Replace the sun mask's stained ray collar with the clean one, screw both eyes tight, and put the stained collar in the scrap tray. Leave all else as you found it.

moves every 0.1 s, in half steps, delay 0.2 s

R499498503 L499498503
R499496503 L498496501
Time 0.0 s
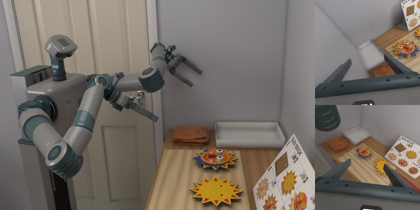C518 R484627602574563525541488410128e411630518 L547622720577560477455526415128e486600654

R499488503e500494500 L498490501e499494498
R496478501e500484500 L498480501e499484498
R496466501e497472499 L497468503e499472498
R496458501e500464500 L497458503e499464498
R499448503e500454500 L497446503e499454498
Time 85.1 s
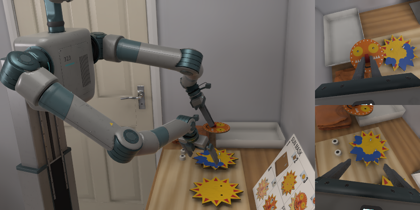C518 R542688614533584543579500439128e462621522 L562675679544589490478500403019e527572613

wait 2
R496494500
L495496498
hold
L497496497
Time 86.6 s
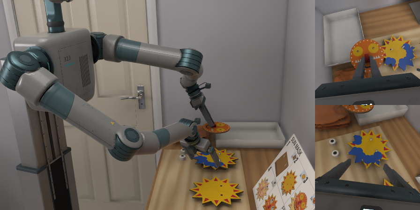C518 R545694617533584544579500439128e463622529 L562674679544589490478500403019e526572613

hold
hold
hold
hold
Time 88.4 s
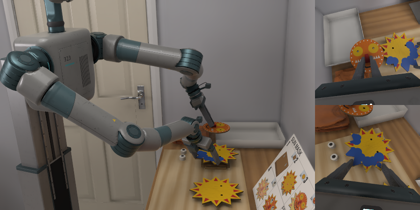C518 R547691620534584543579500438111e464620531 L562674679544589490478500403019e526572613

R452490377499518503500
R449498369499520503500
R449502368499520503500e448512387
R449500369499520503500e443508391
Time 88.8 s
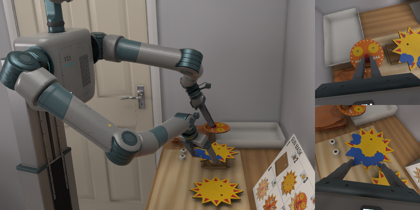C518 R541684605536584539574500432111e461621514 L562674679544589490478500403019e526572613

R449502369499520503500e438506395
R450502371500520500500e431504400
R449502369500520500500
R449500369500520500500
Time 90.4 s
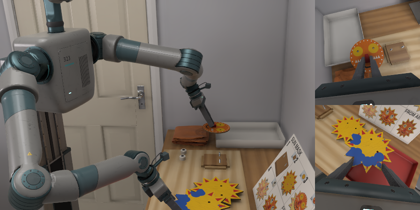C518 R507685513551584518533500406111e404615452 L562674679544589490478500403019e527572613

R468536418501512497500
R482546453
R492536486
R497518499498502501500
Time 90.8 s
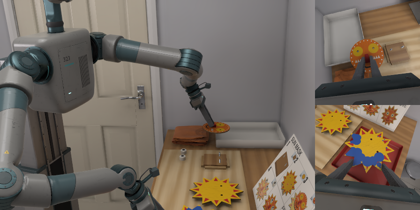C518 R499688493553584513522501403111e391610446 L562674679544589490478500403019e527572613

R499502503
hold
hold
R498518501
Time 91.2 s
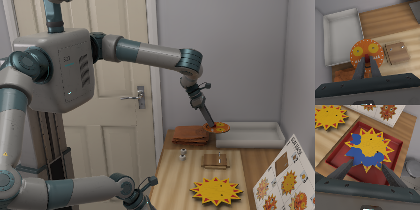C518 R499693491553584512521500402111e390612447 L562674679544589490478500403019e527572613

R501538502
R501552504
R501548504
R499538503
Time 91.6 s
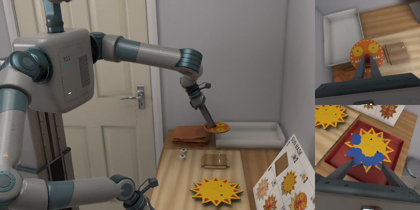C518 R499696491553584512521500402111e390613448 L562674679544589490478500403019e527572613

R496528501
hold
R499504503
hold
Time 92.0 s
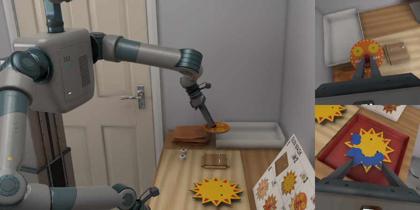C518 R499704491553584512521500402111e390617451 L562674679544589490478500403019e527572613

hold
hold
hold
R499498503
hold
hold
R499498503500500500512
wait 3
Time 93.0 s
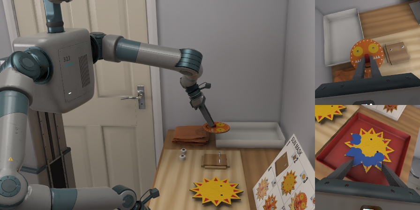C518 R499705492553584512521500402111e390618451 L562674679544589490478500403019e527572613

hold
hold
hold
hold
R498482501e506488493
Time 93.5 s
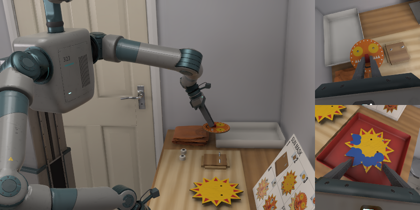C518 R499705492553584512521500402123e391618451 L562674679544589490478500403019e527572613

R498454501e504474483
R501420504500498500500
R504396511500496500500
R520398535499488503505
R538426571498476505500
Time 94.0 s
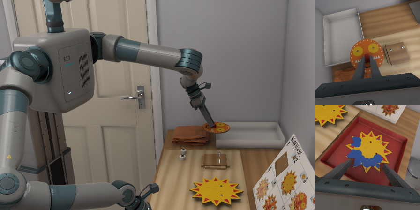C518 R499698492553584512521500402123e391614449 L562674679544589490478500403019e527572613

R556460600498464505500e602494519
R565484617498458505500
R567494618497456503500
R566498620497456503500
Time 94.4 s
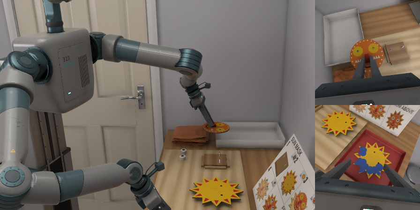C518 R505685502550585517533500406128e400610448 L562674679544589490478500403019e526572613

R563500619499456503500
R563500619501456502500
R565502617502458499500e610498569
R565506617502460499500
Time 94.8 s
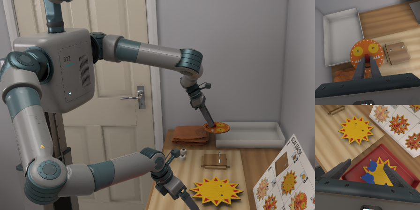C518 R517684522542586528557499418128e420611456 L562674679544589490478500403019e527572613

R555516599501468497500
R541528572502480499500
R524528540
R509518518
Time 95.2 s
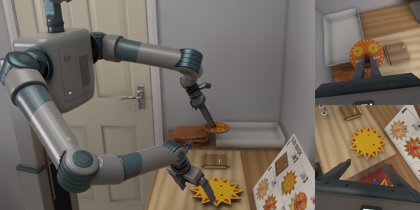C518 R529686542533586538576500434128e438611468 L562674679544589490478500403019e527572613

R500506504499500498500
hold
hold
hold
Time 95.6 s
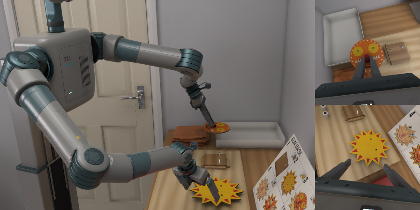C518 R532690548532586540578500437128e442614474 L562674679544589490478500403019e527572613

hold
hold
R497498499
R497498497
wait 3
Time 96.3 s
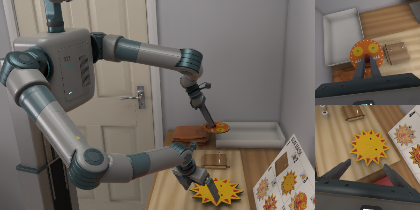C518 R532690547532586540578500437128e442614473 L562674679544589490478500403019e527572613

R506516510500498500500
R516532519
R519546527
R518544525
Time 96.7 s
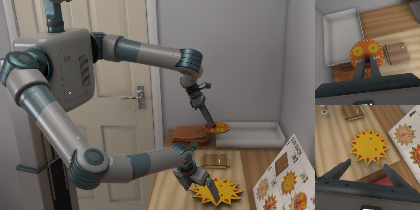C518 R533692548532586540578500438128e442614474 L562674679544589490478500403019e527572613

R514540520
R511532517
R505520509
hold
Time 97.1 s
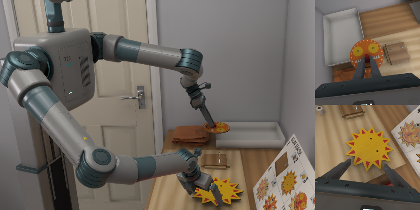C518 R536700552531586540579500438128e445618481 L562674679544589490478500403019e527572613

R498502501
hold
R498498501500500500472
hold
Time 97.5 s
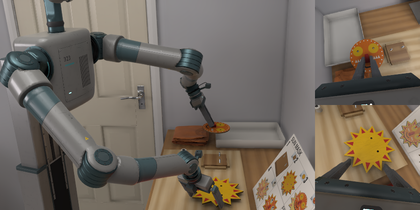C518 R537702553532586540578500438128e446619483 L562674679544589490478500403019e527572613

hold
hold
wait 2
R496468501
R497440510
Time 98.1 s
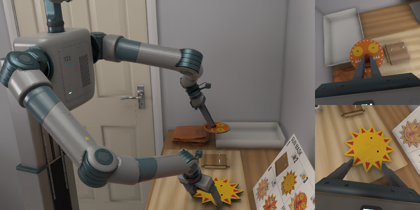C518 R537702553531586540578500438111e446619484 L562674679544589490478500403019e527572613

R503428542
R510442580500498500500
R513466617
R516482631
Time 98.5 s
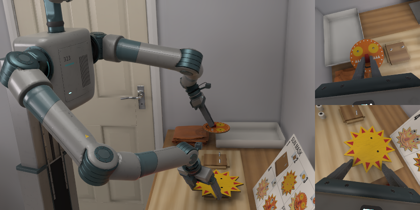C518 R538693557532586540578500438111e447616482 L562674679544589490478500403019e527572613

R516494635
R516496635
R516496635
R516494635
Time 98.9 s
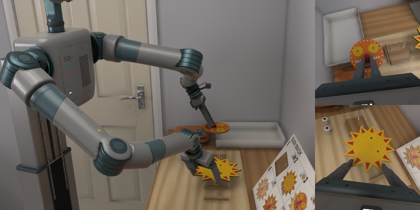C518 R541690580531586540579500439111e456617495 L562674679544589490478500403019e527572613

R515496633
R515496632
R511502616
R509506595
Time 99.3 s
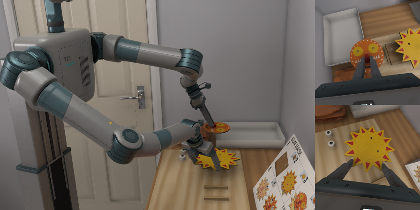C518 R545690604531586540579500439111e463617515 L562674679544589490478500403019e527572613

R506516560
R502522532
R499518509
hold
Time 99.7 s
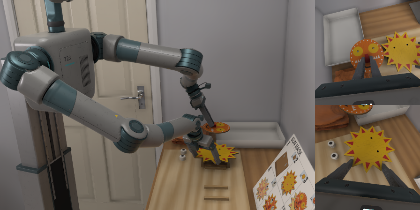C518 R547692620531586540579500439111e467617532 L562674679544589490478500403019e526572613

hold
R496498500
hold
hold
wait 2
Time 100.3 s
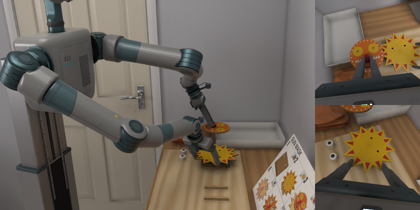C518 R547694620531586540579500439111e466618535 L562674679544589490478500403019e526572613

R497500497
R497502497
R497504499
R496504500
R496504500
hold
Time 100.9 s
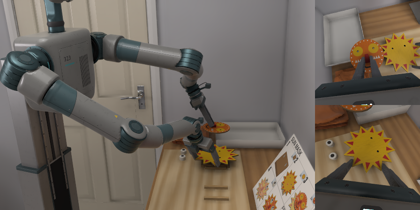C518 R547695620531586540579500439111e466618535 L562674679544589490478500403019e526572613

R497500499
hold
hold
hold
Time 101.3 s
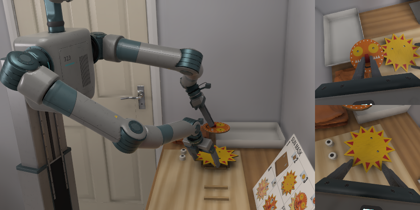C518 R547696620531586540579500439111e466618535 L562674679544589490478500403019e526572613

R497506499
R497514499
R497522499
R497520499
R497512497
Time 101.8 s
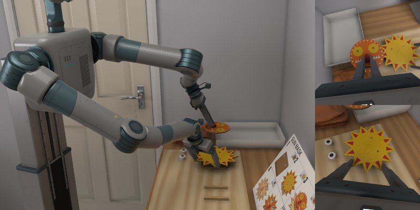C518 R547698620531586540579500439111e465619536 L562674679544589490478500403019e526572613

hold
hold
R496498500
hold
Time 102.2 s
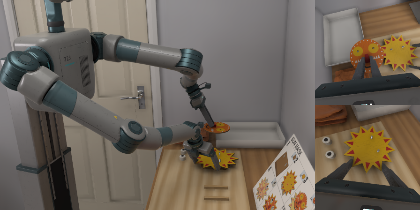C518 R547700620531586540579500439111e465620537 L562674679544589490478500403019e526572613

hold
hold
R497498499500500500517
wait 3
R491482493
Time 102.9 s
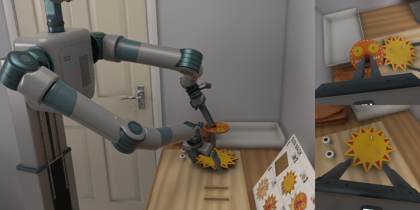C518 R547701620531586540579500438128e465620537 L562674679544589490478500403019e526572613

R482458481
R470432460
R459414439
R447418418
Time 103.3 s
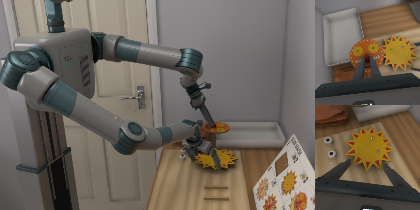C518 R545697618532586540579500438128e465620534 L562674679544589490478500403019e526572613

R440434401
R435456388 L495500487
R433470382 L490504463
R431478379e451488373 L485510433499500498500
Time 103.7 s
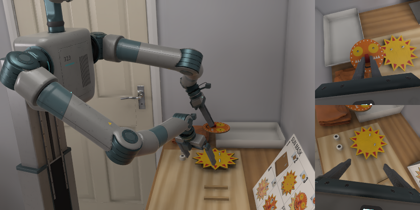C518 R537684604532586540579499438128e463618514 L562674679544589490478500403019e526572613

R433480378 L481514407
R440484390 L477518391500498496500
R451486412 L476520383
R467490442 L476522383
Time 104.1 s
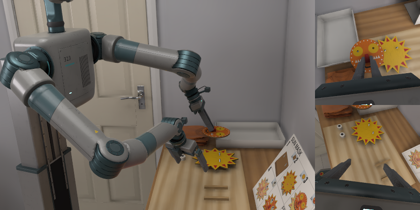C518 R525680583532586540579499438128e454616491 L560677667545589490478500403019e523572605

R482494470 L475522385499498498500
L479524397
L483528417
L488530442499500498500
